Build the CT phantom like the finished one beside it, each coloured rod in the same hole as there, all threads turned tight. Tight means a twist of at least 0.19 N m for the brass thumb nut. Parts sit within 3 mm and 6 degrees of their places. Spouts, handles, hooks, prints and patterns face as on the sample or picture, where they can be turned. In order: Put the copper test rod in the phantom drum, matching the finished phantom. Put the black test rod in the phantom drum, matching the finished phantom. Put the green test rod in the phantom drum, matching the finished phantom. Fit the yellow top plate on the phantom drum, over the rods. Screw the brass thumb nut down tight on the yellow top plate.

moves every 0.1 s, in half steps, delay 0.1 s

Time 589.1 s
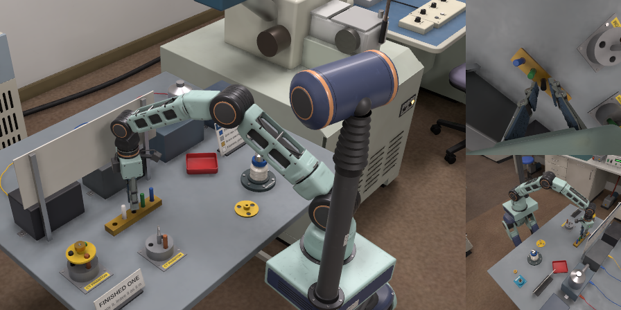C536 R431809609500600500533500406027e505703579

R500500500500500500473
hold
hold
hold
hold
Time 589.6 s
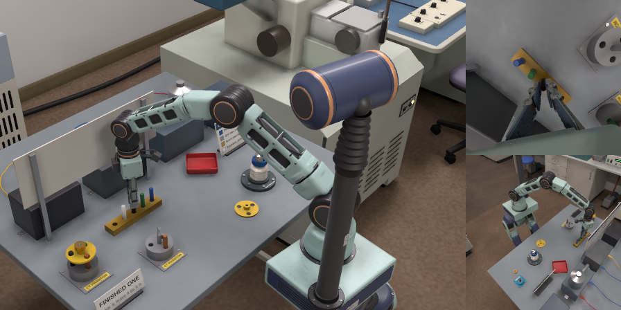C536 R431809609500600500533500406013e505703579

hold
hold
hold
R498486499
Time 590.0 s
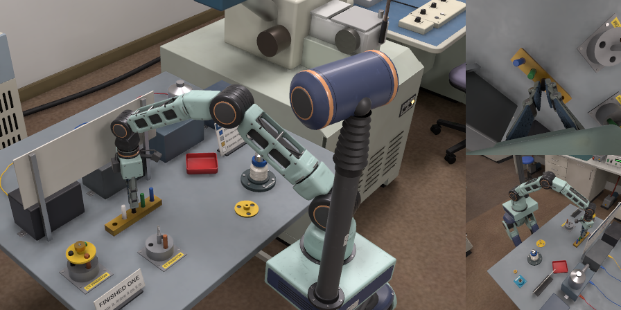C536 R431809609500600500533500406012e505703579

R498468499
R501438498
R504414495
R511402480
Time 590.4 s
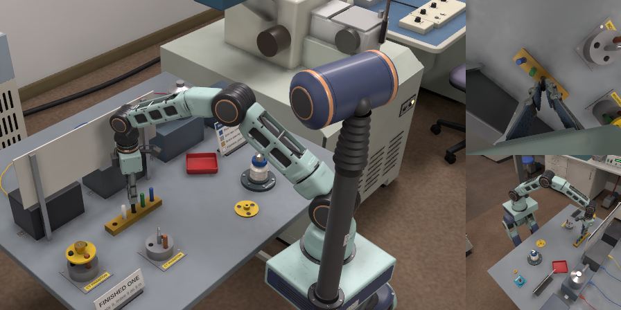C536 R431800609500600500533500406012e509698578

R517406461
R527424437
R536448417
R542472402
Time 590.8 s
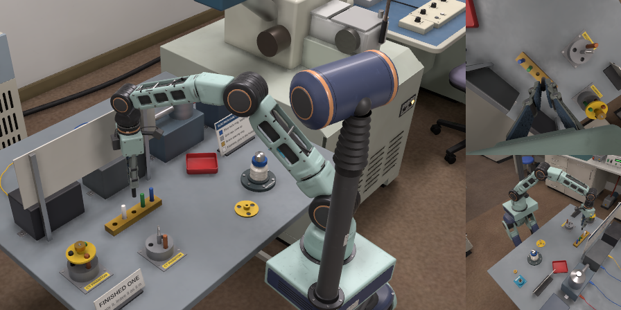C536 R436782599499600500533500406012e517685570

R544490399
R542504402
R540516410
R531540432
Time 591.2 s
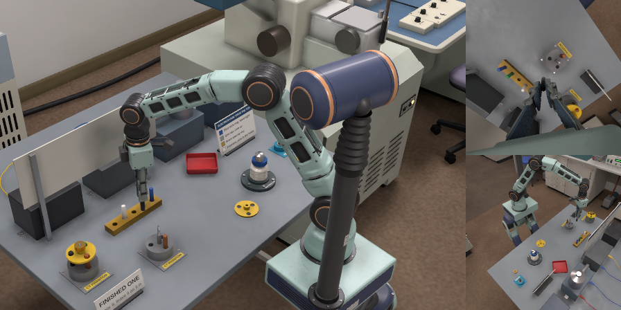C536 R445780578499600500533500406012e526676560

R519562456
R509570480
R502560494
R502542501
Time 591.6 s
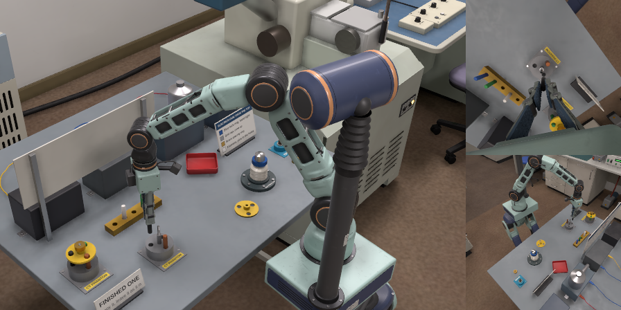C536 R449793570500600500533500406012e523678560

R500526500
R500512500
hold
hold
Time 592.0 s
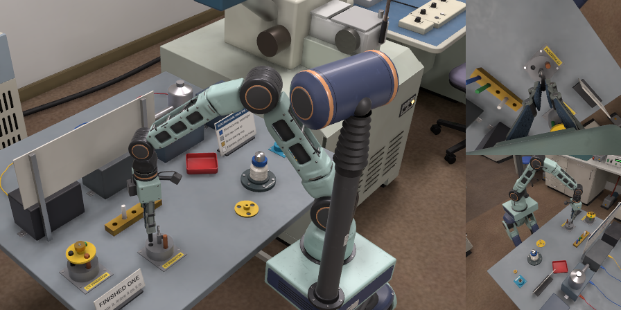C536 R449798570500600500533500406012e522679560

hold
R500508500
R499516502
R499520502
R500520500
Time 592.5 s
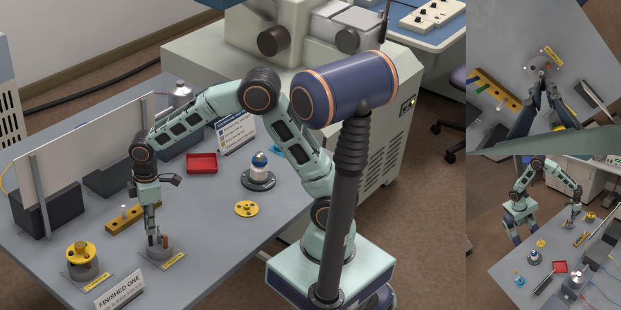C536 R449800570500600500533500406012e521680561

R501524498
R498528499
R500524500
R500516500
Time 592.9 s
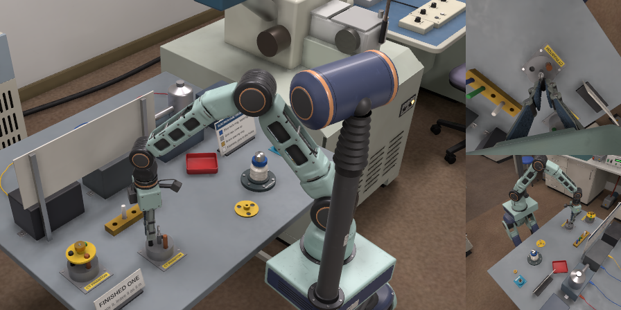C536 R449806570500600500533500406012e518682561

R500508500
R500502500
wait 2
R500502500500500500512
hold
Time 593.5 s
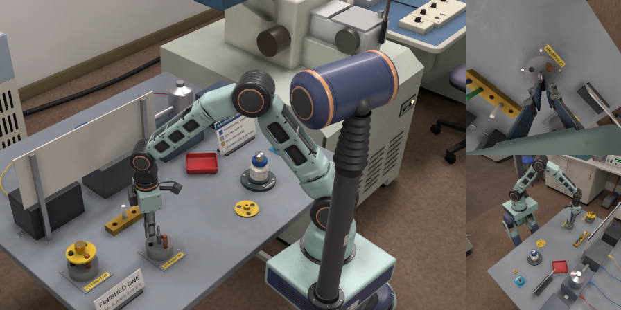C536 R449807570500600500533500406013e518682561

hold
hold
hold
hold
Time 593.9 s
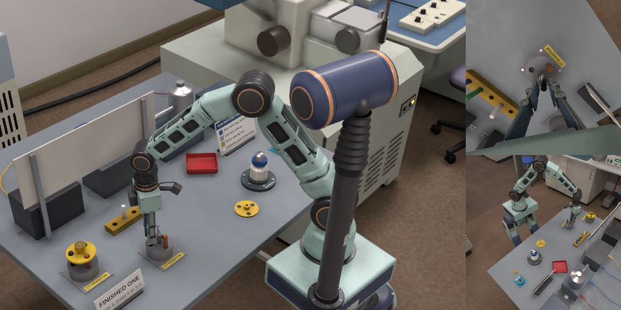C536 R449807570500600500533500406024e518682561

hold
R500488500
R500472500
R499448502
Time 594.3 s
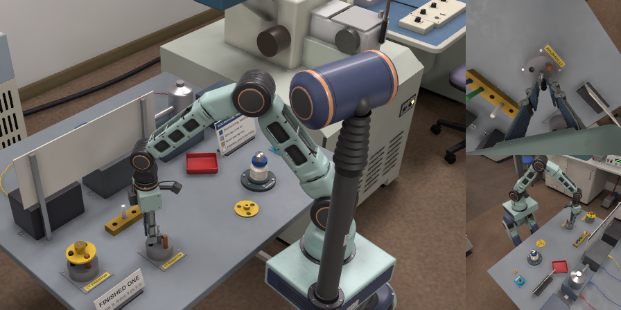C536 R449804570500600500533500406024e519681561

R497434510
R493434527500496500500
R490450549500492500503
R482472574500482500500
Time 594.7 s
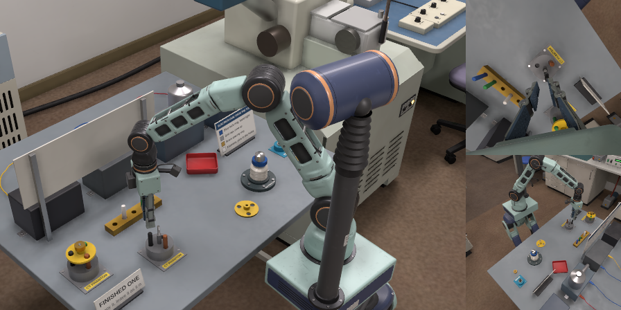C536 R448791575499600500536500407025e524678562

R479490590500472500500e481524538
R478500594500466500500e478530541
R478502586500464500500
R482500582500462500500
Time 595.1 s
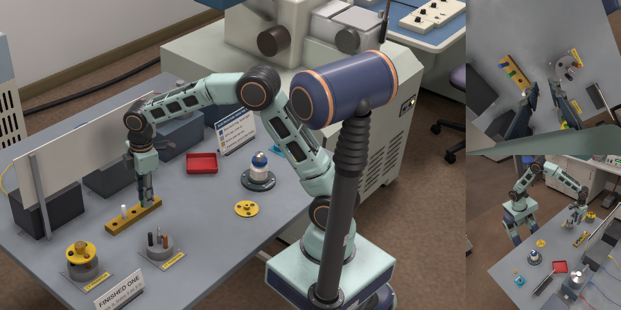C536 R443790594500600499557499418027e520684571

R482502582500464500500
R480510580502466501500
R480518573502468501500
R486530556499476502500
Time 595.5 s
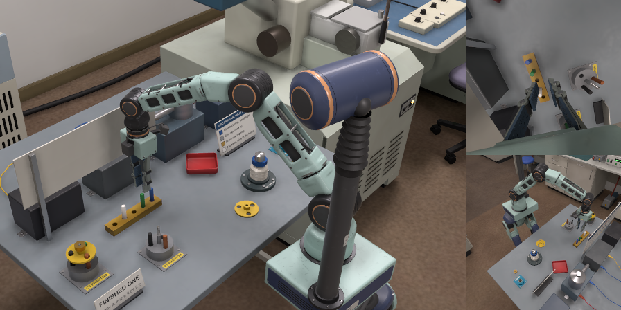C536 R438791612500600499576499436027e515693581

R493536535499484502500
R497530516502488501500
R496520505
R498510499
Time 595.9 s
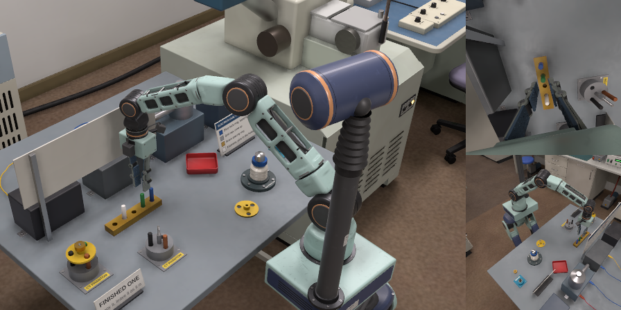C536 R437798616500600499582500443027e513697585

hold
hold
hold
R500514500
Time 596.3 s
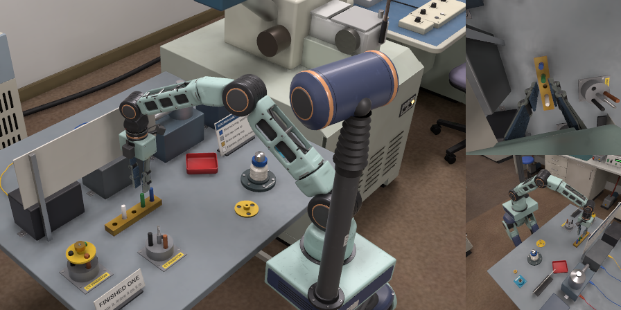C536 R437798616500600500582500443027e513697585

R499528502
R499542502
R502546501
R503536499
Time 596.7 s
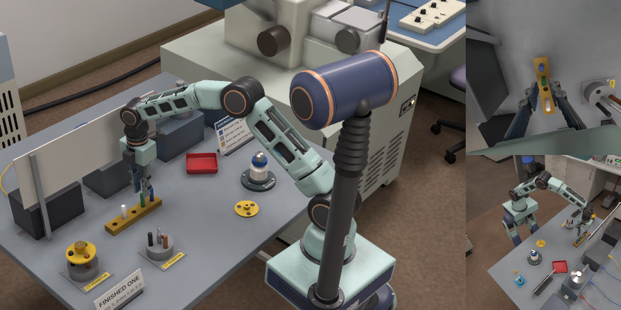C536 R437806617500600500582500443027e512700586

R500522500
R498512499
hold
hold
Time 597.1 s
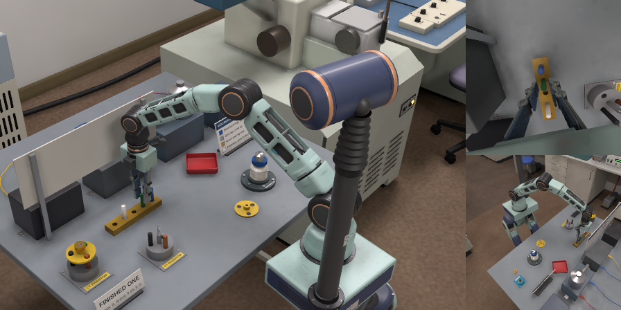C536 R437810616500600500582500443027e511702586

R500498500500498500473
hold
hold
hold
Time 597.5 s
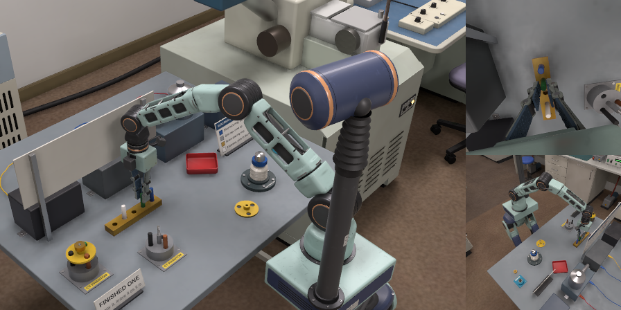C536 R437809616500600500582500443013e511702586

hold
hold
hold
hold
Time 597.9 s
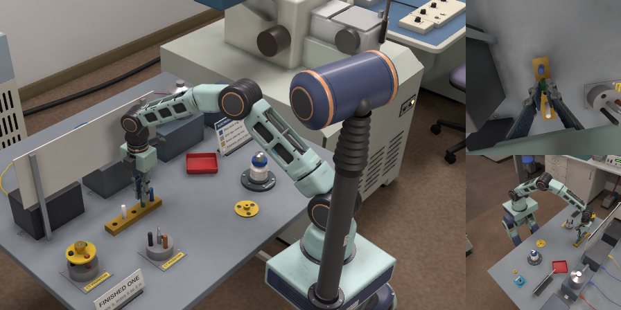C536 R437809616500600500582500443012e511702586

R500486500
R500468500
R500440500
R504418495
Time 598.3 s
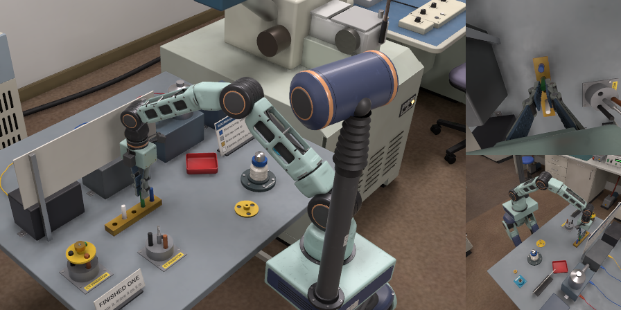C536 R437802616500600500582500443012e513699585

R510404482
R518404464
R529422438
R537446418
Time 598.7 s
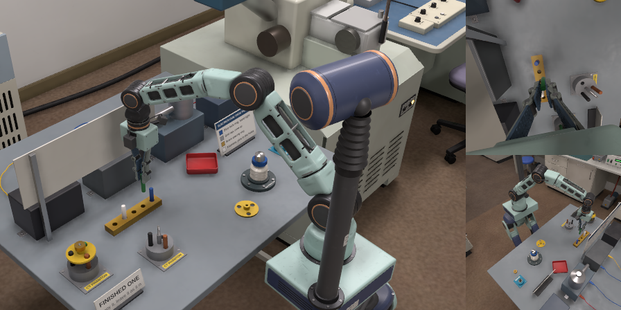C536 R441783609499600500582501443012e520687579

R546472405
R546490404498502499500
R546504404
R542516411
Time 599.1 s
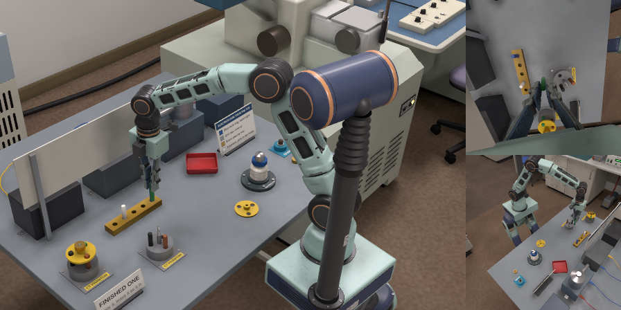C536 R451780589499600500582501443012e531676568

R531540432
R519562460
R508568482
R502560494
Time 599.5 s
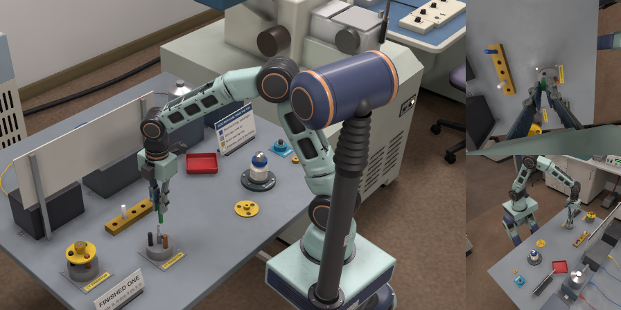C536 R456791578500600499582500443012e531675565

R500542500
R501526503
hold
R500502500
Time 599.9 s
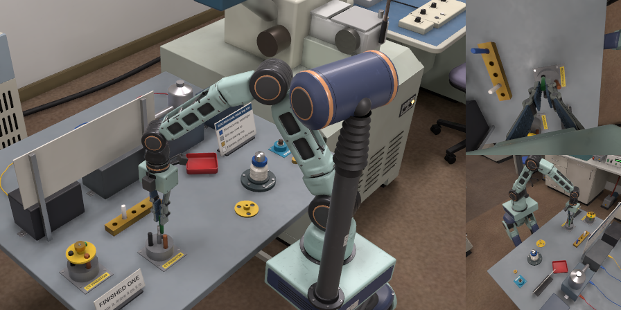C536 R456797578500600499582500443012e528677567

hold
hold
R500510500
R500518500
R499520502
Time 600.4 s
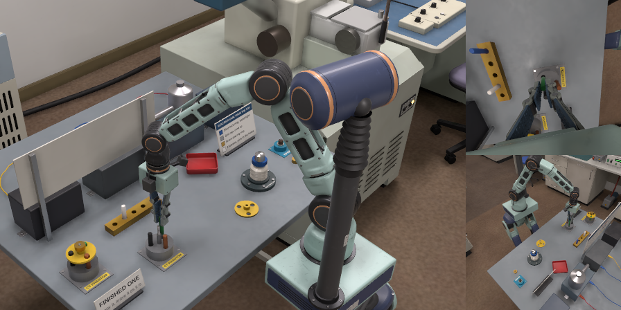C536 R456799578500600499582500443012e527678567

R499520502
R500524500
R501528498
R500524500
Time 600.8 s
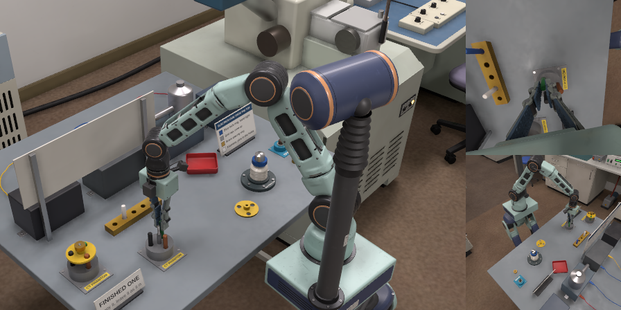C536 R456804578500600499582500443012e525680568

R500516500
R500508500
hold
hold
R500502500500500500512
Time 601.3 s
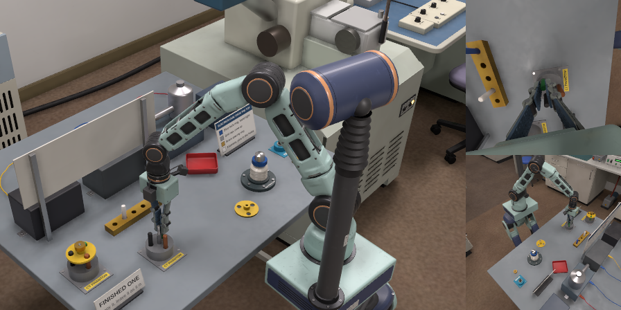C536 R456806578500600499582500443012e524680569

hold
hold
hold
hold
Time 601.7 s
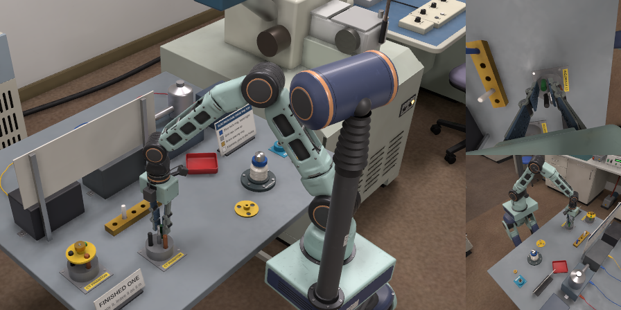C536 R456807578500600499582500443024e524680569

hold
R500486500
R500468500
R503442503
R512428508
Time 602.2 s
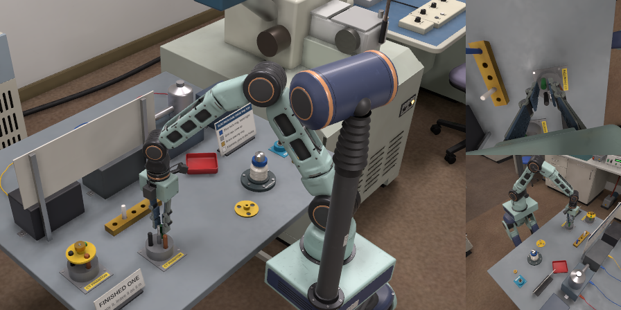C536 R456802578500600499582500443024e527678567

R533436521500498500500
R556456535500496500516
R574478550498494499500
R588492558498490499500
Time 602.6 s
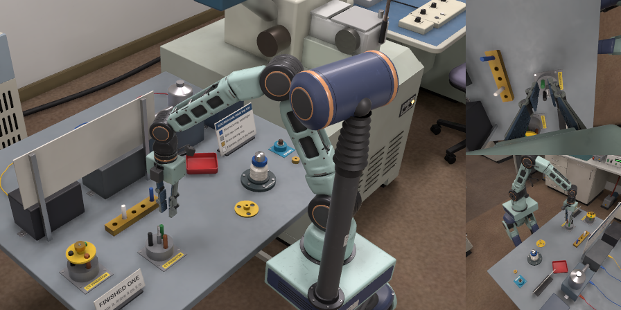C536 R465790584499600500583501444026e539671566

R593500562501488498500
R594500560501486498500
R594500560501484498500
R593500562501484498500
